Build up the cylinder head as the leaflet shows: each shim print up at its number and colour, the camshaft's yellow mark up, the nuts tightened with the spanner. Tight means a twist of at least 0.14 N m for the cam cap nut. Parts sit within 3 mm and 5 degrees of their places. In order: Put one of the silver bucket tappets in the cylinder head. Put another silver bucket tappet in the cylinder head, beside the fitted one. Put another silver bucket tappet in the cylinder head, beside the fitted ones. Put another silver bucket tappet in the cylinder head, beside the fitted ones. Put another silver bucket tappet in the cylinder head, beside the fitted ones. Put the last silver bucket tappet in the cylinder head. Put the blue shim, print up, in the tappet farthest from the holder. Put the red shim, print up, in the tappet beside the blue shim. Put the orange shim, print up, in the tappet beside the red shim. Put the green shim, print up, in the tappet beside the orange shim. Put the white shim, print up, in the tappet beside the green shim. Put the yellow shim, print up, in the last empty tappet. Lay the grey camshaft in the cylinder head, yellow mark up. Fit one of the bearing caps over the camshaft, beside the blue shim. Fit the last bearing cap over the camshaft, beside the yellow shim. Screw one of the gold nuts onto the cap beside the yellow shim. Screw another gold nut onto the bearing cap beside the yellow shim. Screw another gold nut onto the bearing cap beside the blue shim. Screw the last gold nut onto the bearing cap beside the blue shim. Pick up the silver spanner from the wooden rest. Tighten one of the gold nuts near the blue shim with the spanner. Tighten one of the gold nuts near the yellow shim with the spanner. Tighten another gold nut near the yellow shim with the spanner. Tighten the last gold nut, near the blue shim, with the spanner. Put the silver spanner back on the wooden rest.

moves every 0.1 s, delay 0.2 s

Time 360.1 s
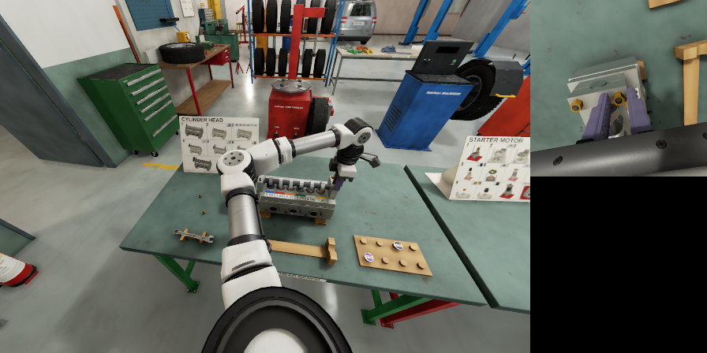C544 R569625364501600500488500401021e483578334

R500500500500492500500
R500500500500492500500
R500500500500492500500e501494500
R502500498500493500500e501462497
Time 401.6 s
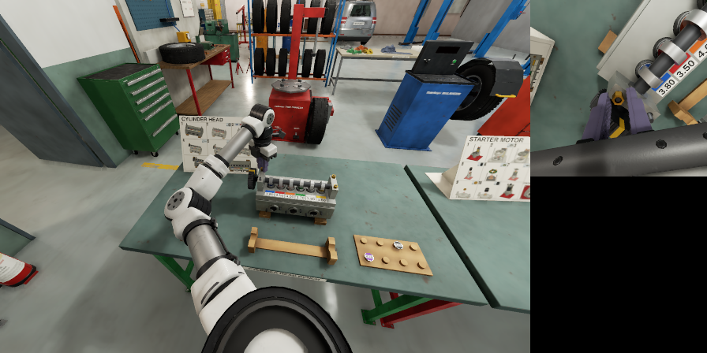C544 R499624389499600500567501426021e451596318

hold
hold
hold
R500500499500507500500e497492500
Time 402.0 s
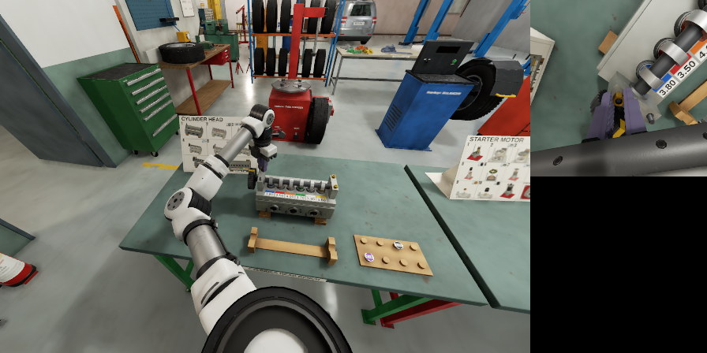C544 R499624389499600500567501426013e451596318

R501499499500529500500e489468498
R500500500500549500500e484449494
R499500499500558500500e489460495
R499500500500560500500
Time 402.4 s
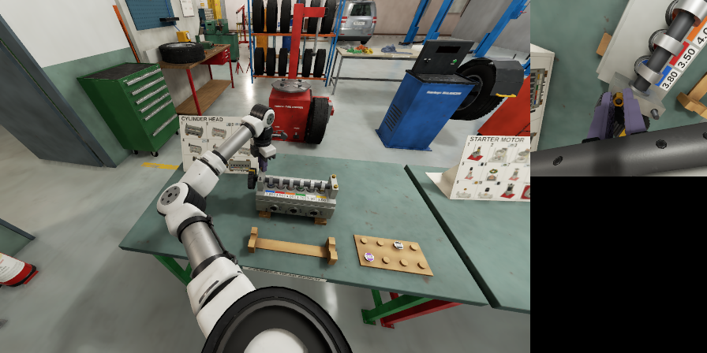C544 R500624389499600500536501407013e447585317

R499500500500560500500
R499500500500560500500
R499500500500560500500
R499500501500560500500
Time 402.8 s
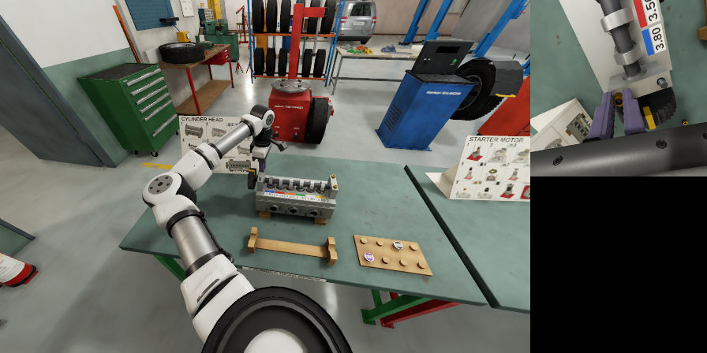C544 R500625389500600501462500407012e446581316

R499500501501560499500
R500500501501560499500
R500500501501560500500
R500500501500559500500
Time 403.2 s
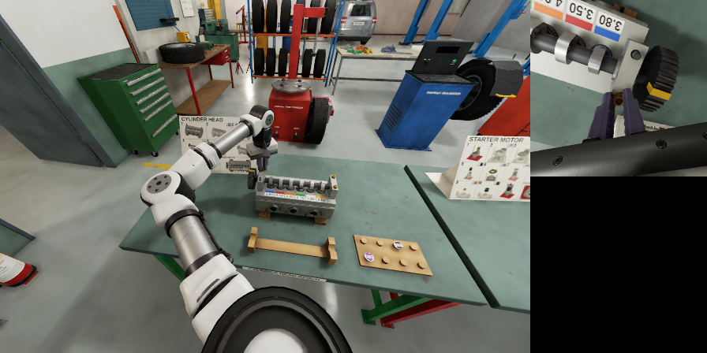C544 R499625389500600501405501469012e446580316

R500500501500559499500e501502502
R500500501501560499500
R501500501501560499500
R501500501500560499500
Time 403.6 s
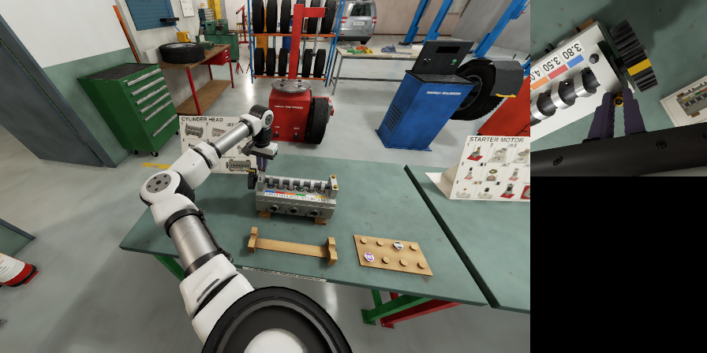C544 R499625389500600500414500551012e446579316

R501500501500560499500
R501500500500560499500
R501500500500560499500
R501500500500560499500
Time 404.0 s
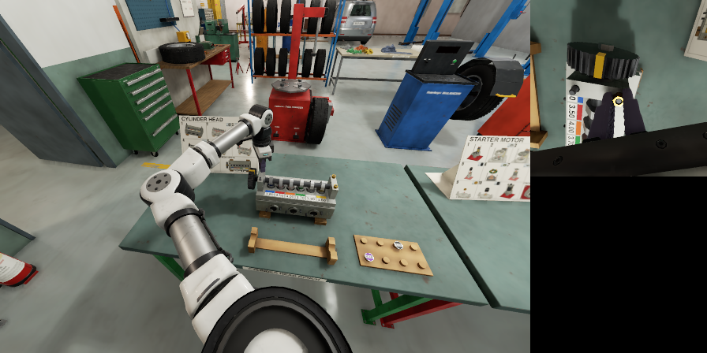C544 R499625389500600499483501599012e446579316

R501500500500560499500
R501500499500560499500e500504500
R501500499500560499500
R501500499500560500500
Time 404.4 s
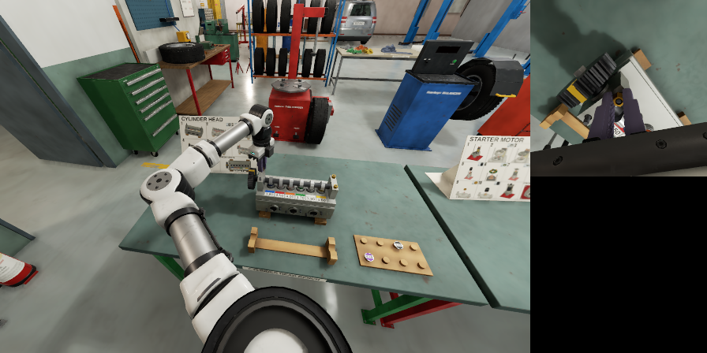C544 R499625389500600499572501569012e446578316

R500500499500560500500
R500500499500560500500
R499500498500560500500
R499500498500553500500
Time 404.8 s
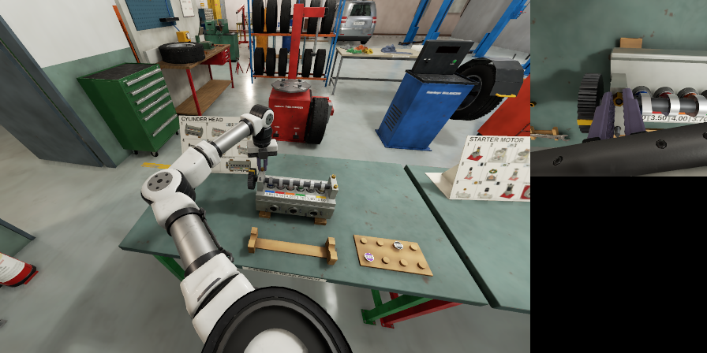C544 R499625389499600500600501501012e446578316

R499500499500532500500
hold
hold
R499500499499499500510
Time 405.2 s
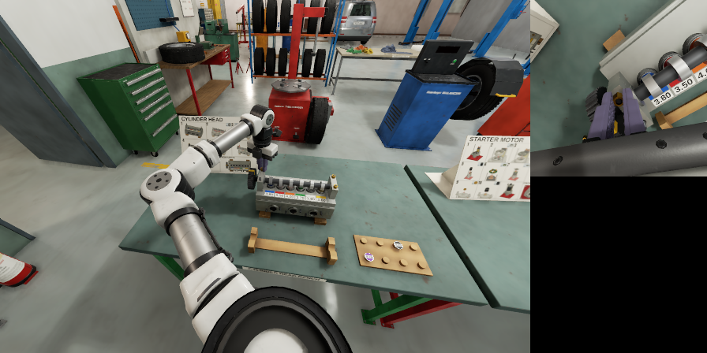C544 R499625389499600500583501444012e446578316

R498500499499499500509
hold
R499500499
hold
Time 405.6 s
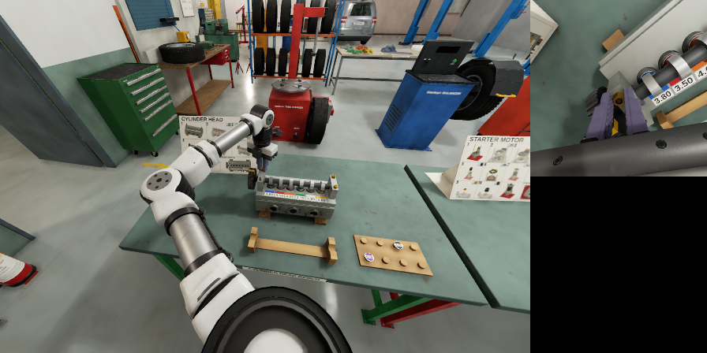C544 R499625389499600500583500444022e446578316

R501500500500483500500
R500500500500460500500e499503499
R500499500500445501500
R500500500500440501500
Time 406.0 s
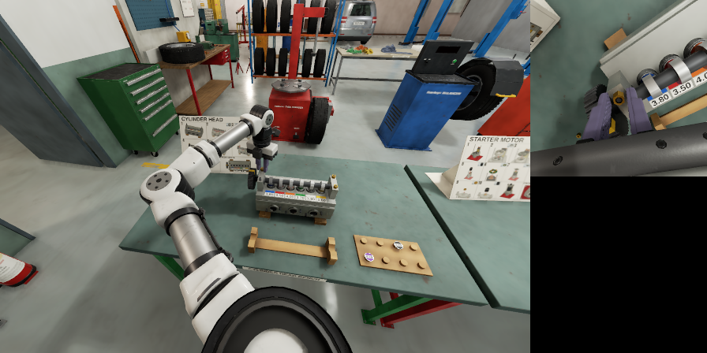C544 R499625389500600500595500467021e446578316

R500500500500440500500
R500500500500440500500e499504499
R500500500500440500500
R500500500499440500500
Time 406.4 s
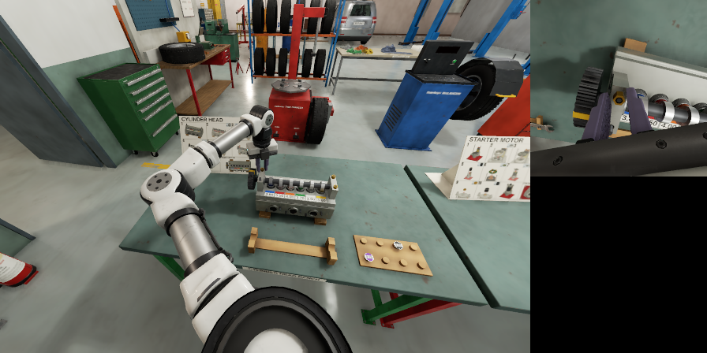C544 R499625389500600500591500541021e446578316

R500500500499440500500
R500500500500440500500
R500500500500440500500
R500500500500440500500e499503500
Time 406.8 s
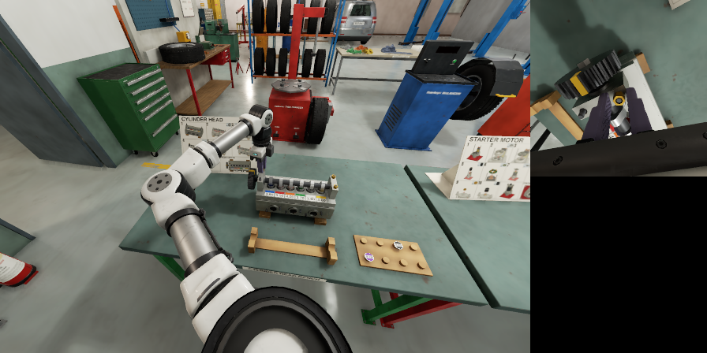C544 R499625389501600499528501596021e446579316

R500500500500440500500
R500500500500440501500
R500500500500440501500
R500500500500440500500
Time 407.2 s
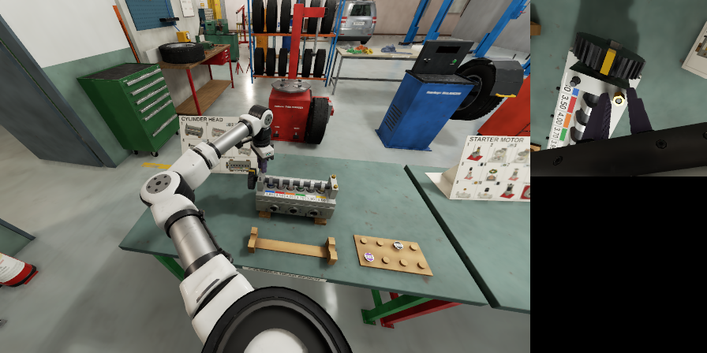C544 R499625389501600500436500577021e445579316

R500500500500440500500e499503500
R500500500500440500500
R500500500500441500500
R500500500500440500500
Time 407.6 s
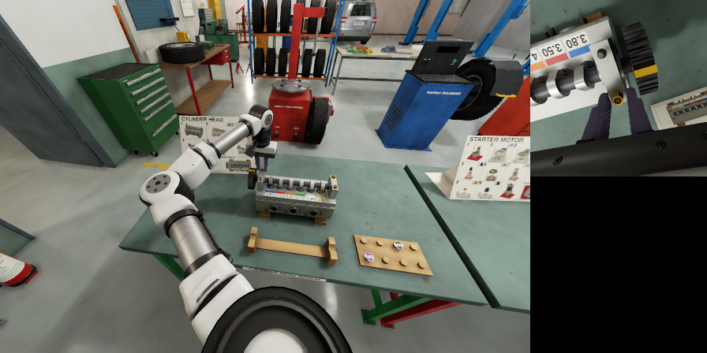C544 R499625389500600501400500502021e445580316

R500500500499440500500e501502501
R500500500499440500500
R500500500500440500500
R500500500500440501500
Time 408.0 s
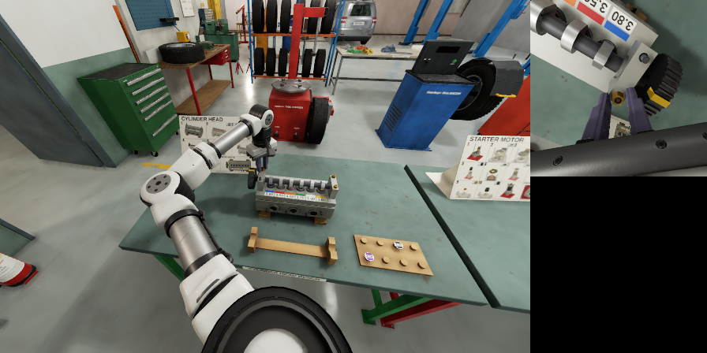C544 R499624389500600501434500425021e446580316

R500500500499440501500
R500500500499441500500
R500500500500455500500
R500500500500474500500
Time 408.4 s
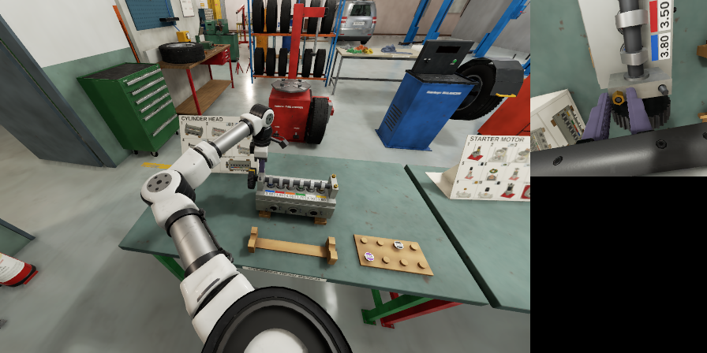C544 R499624389499600500513500401021e446579316

R500500500500487500500
R500500500500491500500
R500500500500492500500
R500500500500492500500
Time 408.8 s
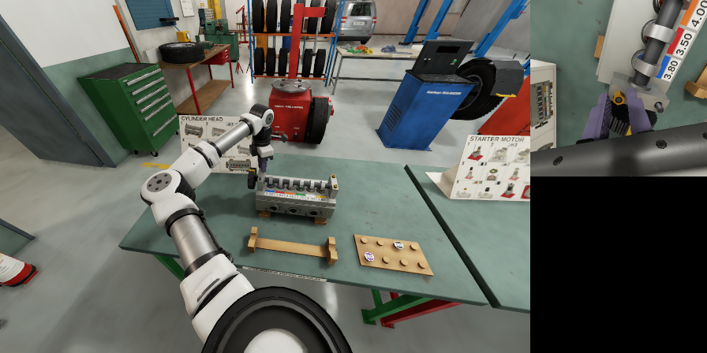C544 R499624389499600500539500408021e446579316

R500500500500491500500
R500500500500491500500
R500500500500491500500
R500500500500491500500
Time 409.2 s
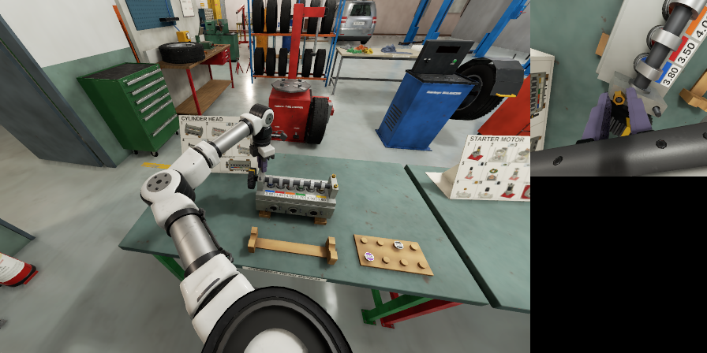C544 R499624389499600500550501414021e446579316

R500500500500491500500
R503499501500493500500
R504498502501493501500
R500500500500493500500
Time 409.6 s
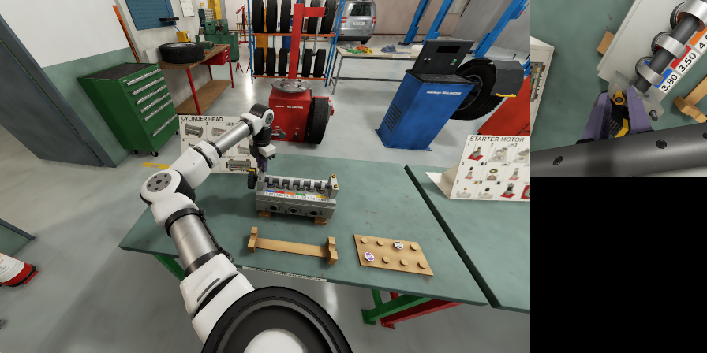C544 R499624389500600500561501421021e446579316

R497502498499495500500
hold
hold
hold
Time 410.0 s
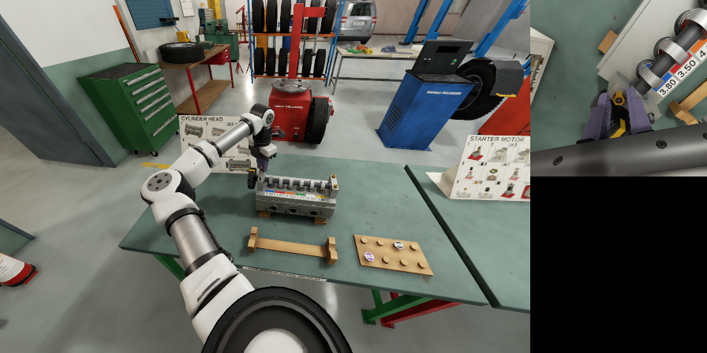C544 R499624389499600500567501426021e446579316

R500500500500500500479
hold
hold
hold
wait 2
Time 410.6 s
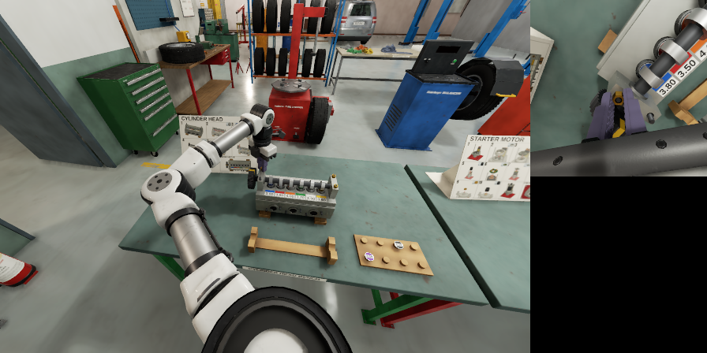C544 R499624389499600500567500426013e446579316

R501500500500511500500
R501500500500534500500
R501500500500553500500
R501500500501560500500
R501500500501560499500
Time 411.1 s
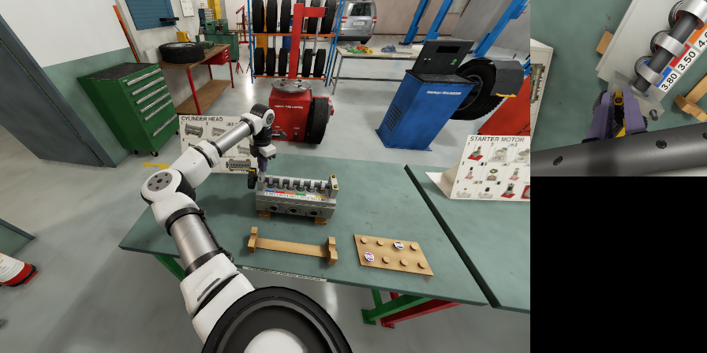C544 R499624389499600500541500409013e446578316

R501500500500560499500
R501500500500560500500
R500500501501560500500
R501500501500560499500
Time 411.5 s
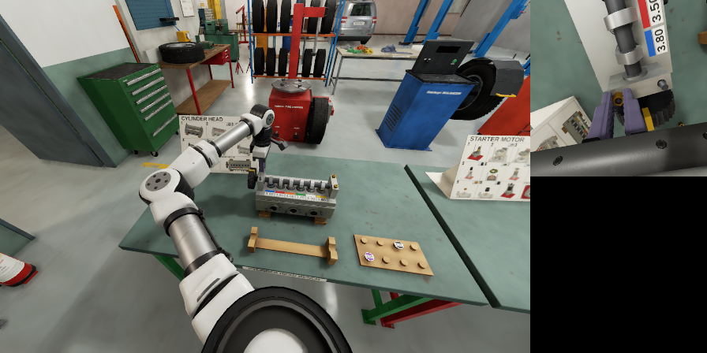C544 R500624389499600501457500410013e446578316

R501500501500560499500e500503500
R501500501501561499500
R501500501501561499500
R501500501501560499500
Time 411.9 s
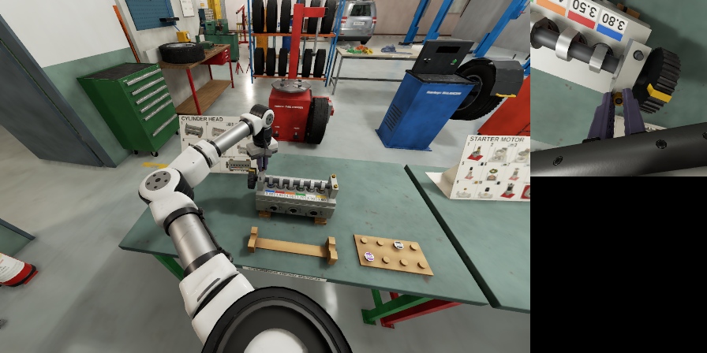C544 R500624389500600500403500474012e446578316

R502500501500560499500
R502500501500560499500
R502500501500560499500
R502500500500560499500
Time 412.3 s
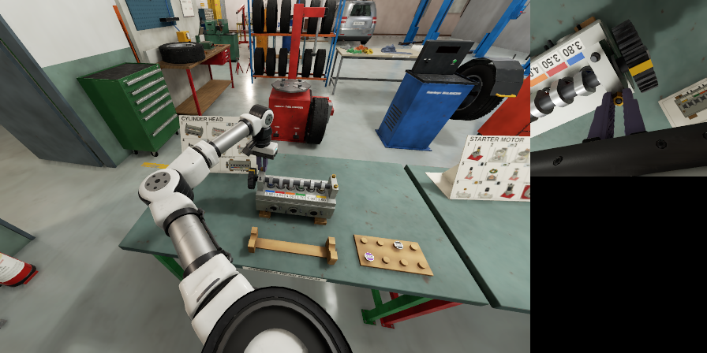C544 R499625389500600500418500557012e446578316

R502500500500561499500e501503501
R502500500500561498500
R503500500500560498500
R503500500500560499500
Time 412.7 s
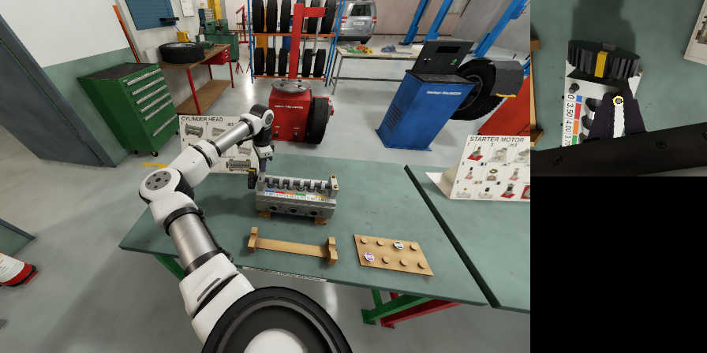C544 R499625389500600500491500600012e446578316

R502500500500561499500
R502500499500561499500
R502500499500560499500
R502500499500560499500
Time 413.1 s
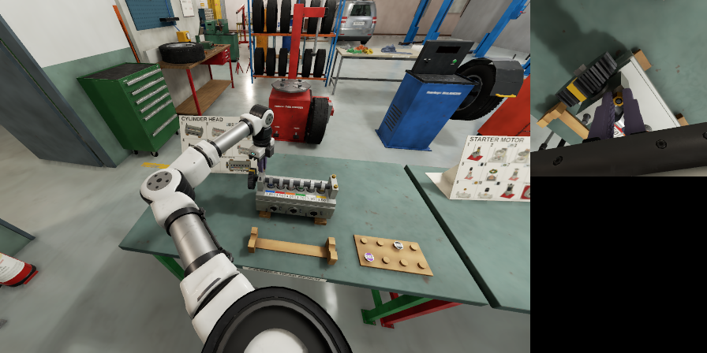C544 R499625389500600499570501571012e446578316

R502500499500560500500e501503501
R502500499500561500500
R502500499500560500500
R502500499500546500500
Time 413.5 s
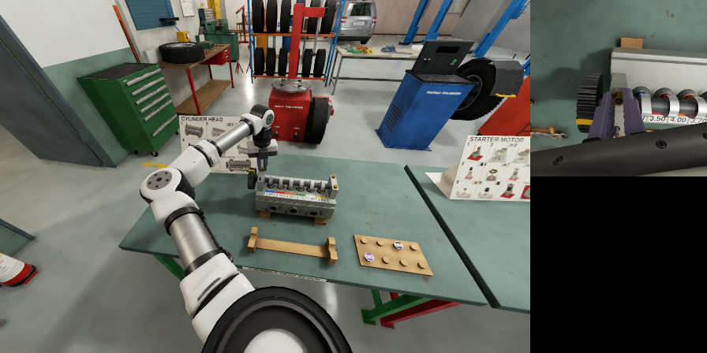C544 R499625389499600500600501493012e446578316

R502500499500524500500
hold
hold
R501500499499499499510
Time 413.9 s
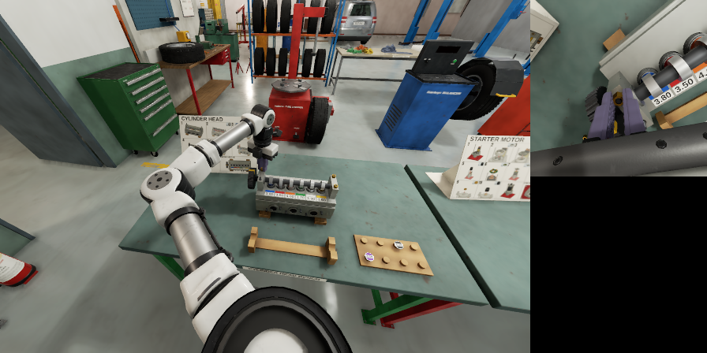C544 R500625389499600500582501443012e446577316

R501500499499499499509
hold
R502500499500500500500
hold
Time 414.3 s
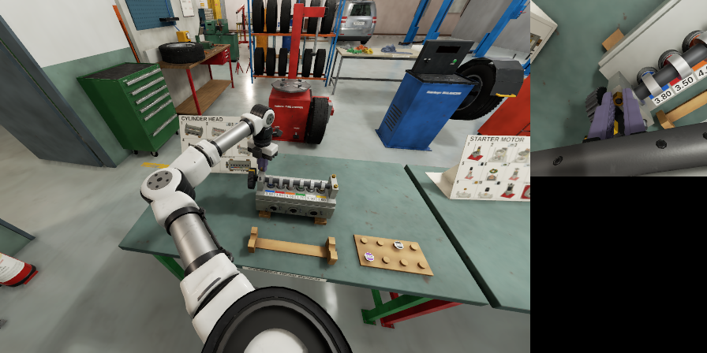C544 R500625389499600500582501443012e446577316

R500500500
R499500501500497500500
R499500500500478500500
R500500500500455500500
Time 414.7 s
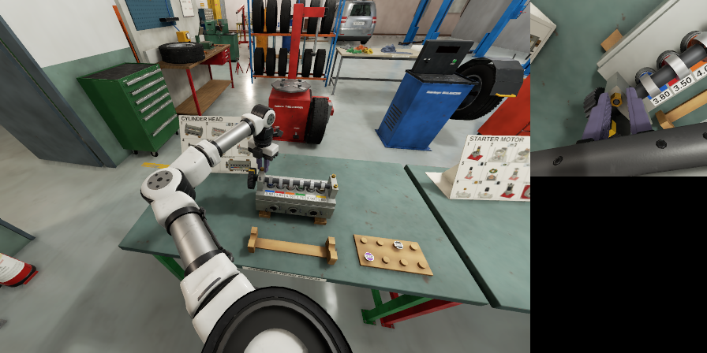C544 R500625389499600500582501443021e446577317

R500500500500442500500
R500500500500440500500e500503500
R500500500499440500500
R500500500499440500500
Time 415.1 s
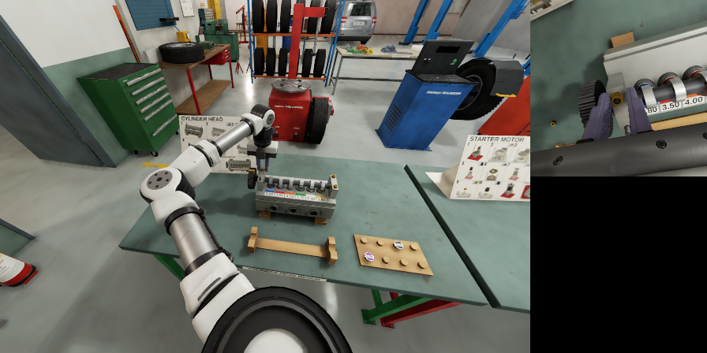C544 R500625389499600499600500492021e446577316

R501499500500440501500
R500500500500440501500e499502499
R500500500500440500500
R500501500500440500500
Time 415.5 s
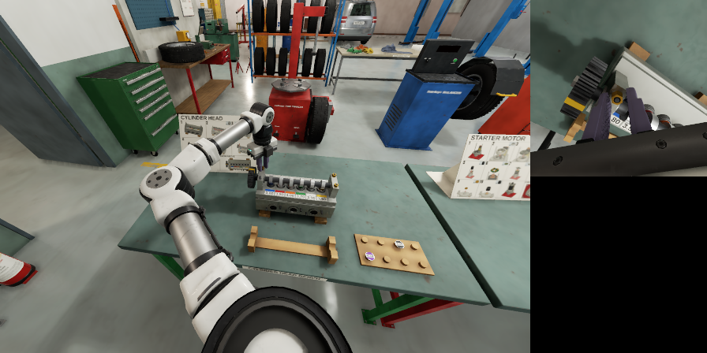C544 R500623389500600499563501578021e446576317

R500500500500440500500
R500500500500439500500
R500500500500439500500e499503500
R500500500500440500500
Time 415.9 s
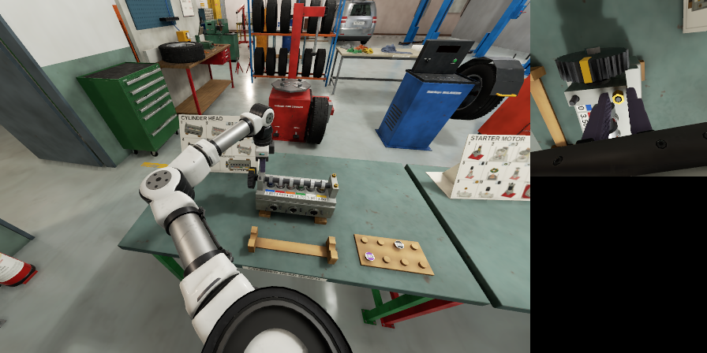C544 R500624389501600500492500600021e446577316

R500500500500440500500
R500501500499440500500
R500500500500440500500
R500500500500440501500
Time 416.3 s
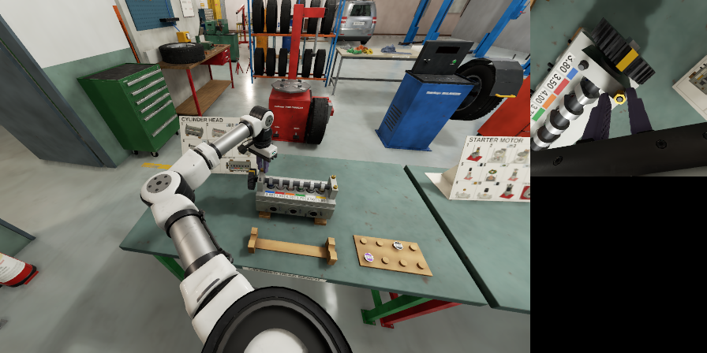C544 R500626389501600501413501549021e446579316

R500500500500440501500
R500500500500440500500e501502501
R500500500500440500500
R499500500500439500500
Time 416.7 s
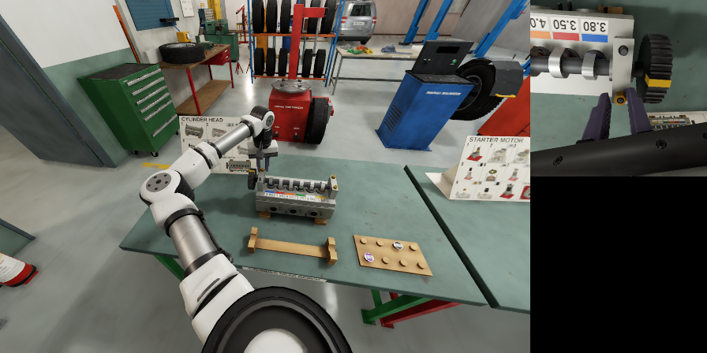C544 R500625389500600501406500465021e446579316

R500498500500439500500
R500500500500440500500e501502501
R500500500499440500500
R500501500499442500500
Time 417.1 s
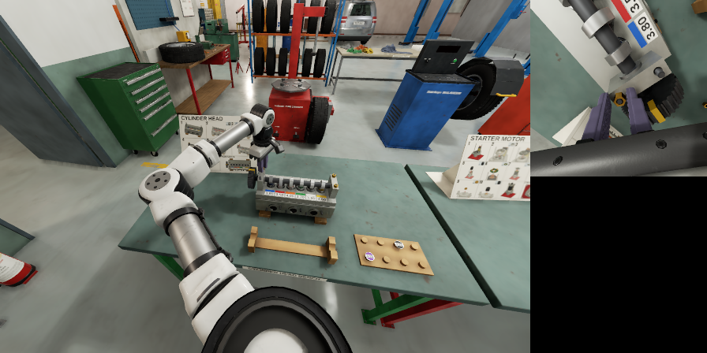C544 R500624389499600501466501406021e446578316

R500500500500459500500
R500500500500478500500
R500500500500489500500
R500500500500492500500
